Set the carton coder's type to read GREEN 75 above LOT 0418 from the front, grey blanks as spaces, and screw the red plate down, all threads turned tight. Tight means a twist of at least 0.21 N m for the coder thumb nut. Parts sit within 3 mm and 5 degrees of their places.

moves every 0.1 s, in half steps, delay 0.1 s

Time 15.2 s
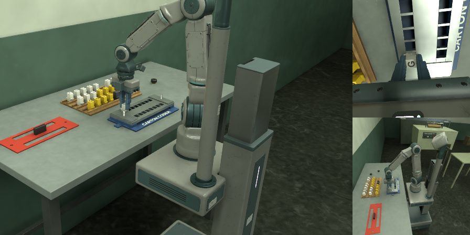C526 R464671618500600500582500443019e527558590

hold
R500502500
hold
hold
R500500500500500500517
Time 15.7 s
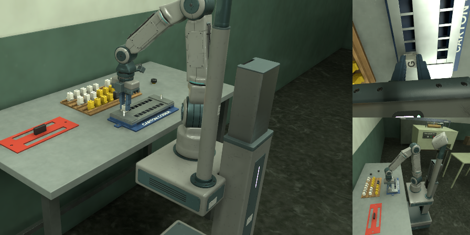C526 R464672618500600500582500443019e527558592

hold
hold
hold
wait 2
R501478502
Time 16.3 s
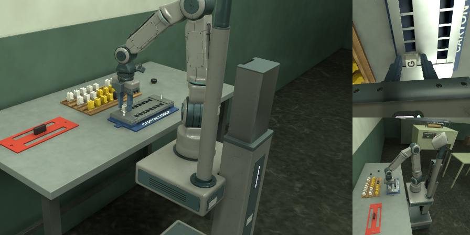C526 R464672618500600500582500443036e527558592

R497458503501504502500
R476454512501530502500
R457468524500560500500
R444484537498586499500
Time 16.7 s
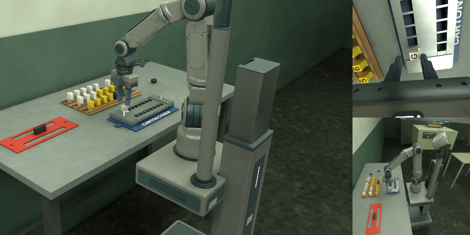C526 R461665619499600500574501432036e527557586

R441492536498602501500
R439498536500614500500e468522576
R435500537500620500500
R434500540500624500500
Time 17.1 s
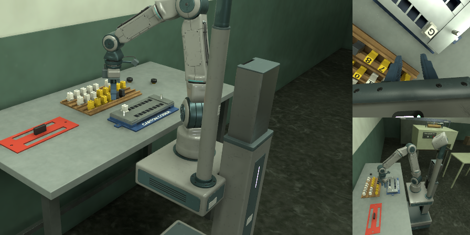C526 R449663627500600500510500401036e523560602

R433500538500624500500
R435500537500624500500
R436502539501624502500
R436502539501624502500
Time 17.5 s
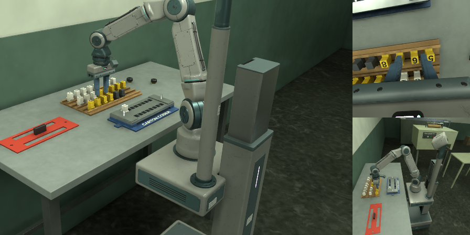C526 R435663635501600500430501428036e512565611

R436502539501624502500e446528524
R441508536498624501500
R450516531498622501500
R466518519500608500500
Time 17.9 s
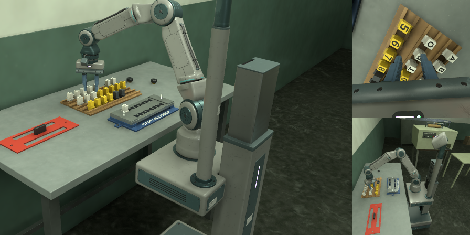C526 R423664642500600500400500507036e501571616

R480518511502588501500
R493512504501556502500
hold
hold
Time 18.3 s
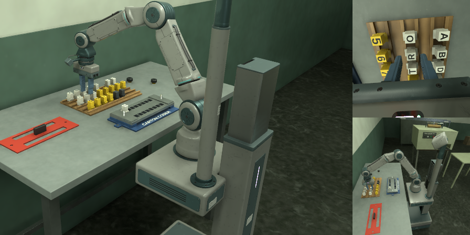C526 R419667644500600500418500557036e494574615

hold
R500516500
R500532500
R500534500
R501524502
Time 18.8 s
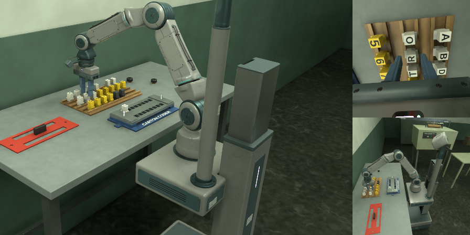C526 R419670644500600500418500557036e493575616

hold
R502504499
hold
R500500500502500499476
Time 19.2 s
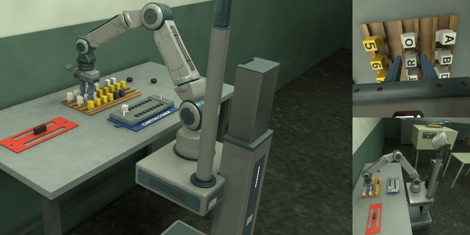C526 R419674644500600500418500557036e492575616

hold
R500500500500500500500
hold
hold
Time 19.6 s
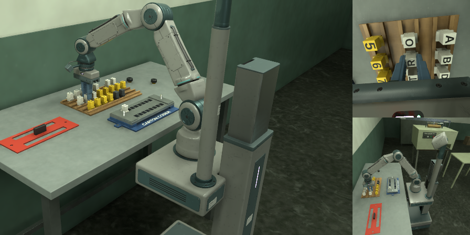C526 R419674644500600500418500557019e492575616

hold
R500476500500500500490
R500452500500496500500
R505434497500470500500
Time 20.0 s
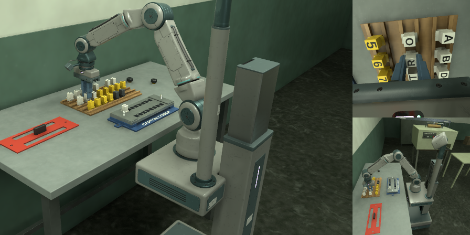C526 R419671644500600500418500557019e493575616

R513436495500440500500e534482497
R531448486500410500500e547478498
R548462479500390500500e556472492
R561478472500380500500e560470484
